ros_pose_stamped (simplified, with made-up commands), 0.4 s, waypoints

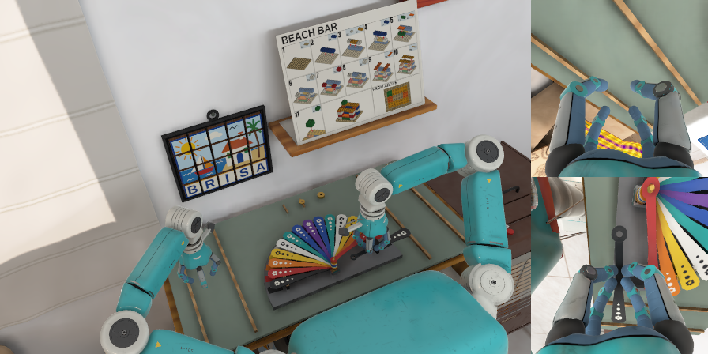R 324 -113 102, -2 0 -100, 77 -64 -2, 11, tips 0 -12 122, 13 0 122, 0 12 122, -14 0 122. L 449 336 85, 0 0 -100, -3 -100 0, 45, tips 0 29 123, 30 0 123, 0 -29 123, -29 0 123. Base. Camera -361 352 1061, 73 -21 -64, -36 -93 -11
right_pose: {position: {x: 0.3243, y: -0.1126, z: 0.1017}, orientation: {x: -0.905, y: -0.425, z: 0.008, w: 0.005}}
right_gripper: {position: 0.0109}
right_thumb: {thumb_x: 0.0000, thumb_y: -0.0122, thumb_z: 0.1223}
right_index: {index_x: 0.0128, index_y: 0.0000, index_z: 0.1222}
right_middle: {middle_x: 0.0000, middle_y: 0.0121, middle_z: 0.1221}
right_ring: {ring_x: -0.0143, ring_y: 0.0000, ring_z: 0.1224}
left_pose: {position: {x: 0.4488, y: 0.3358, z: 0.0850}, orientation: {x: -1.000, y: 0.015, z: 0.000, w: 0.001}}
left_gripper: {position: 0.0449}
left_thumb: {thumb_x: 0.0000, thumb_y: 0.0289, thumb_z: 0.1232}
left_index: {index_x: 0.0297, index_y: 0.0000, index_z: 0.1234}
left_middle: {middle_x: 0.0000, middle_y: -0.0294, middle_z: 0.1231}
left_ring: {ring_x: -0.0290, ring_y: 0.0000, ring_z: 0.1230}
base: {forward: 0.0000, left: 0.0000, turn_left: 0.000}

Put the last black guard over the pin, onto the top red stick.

right_pose: {position: {x: 0.3341, y: -0.0704, z: 0.1053}, orientation: {x: -0.902, y: -0.431, z: 0.007, w: 0.008}}
right_gripper: {position: 0.0000}
right_thumb: {thumb_x: 0.0000, thumb_y: -0.0058, thumb_z: 0.1190}
right_index: {index_x: 0.0024, index_y: 0.0000, index_z: 0.1164}
right_middle: {middle_x: 0.0000, middle_y: 0.0017, middle_z: 0.1165}
right_ring: {ring_x: -0.0039, ring_y: 0.0000, ring_z: 0.1171}
left_pose: {position: {x: 0.4490, y: 0.3356, z: 0.0849}, orientation: {x: -1.000, y: 0.015, z: 0.000, w: 0.000}}
left_gripper: {position: 0.0451}
left_thumb: {thumb_x: 0.0000, thumb_y: 0.0290, thumb_z: 0.1232}
left_index: {index_x: 0.0296, index_y: 0.0000, index_z: 0.1234}
left_middle: {middle_x: 0.0000, middle_y: -0.0286, middle_z: 0.1232}
left_ring: {ring_x: -0.0289, ring_y: 0.0000, ring_z: 0.1230}
